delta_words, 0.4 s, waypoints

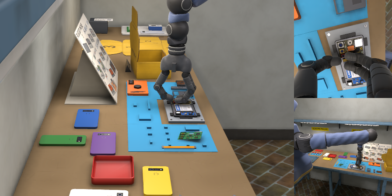R 116 594 1674, 0 100 -1, 97 -1 -23, 6, tips 0 -15 159, 15 14 160, -15 14 160. Base. Camera 622, 1 33 94, 100 -3 0

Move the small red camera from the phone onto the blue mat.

R down 5 away 1 open 1t500500500i500500500m500500500 B500500500
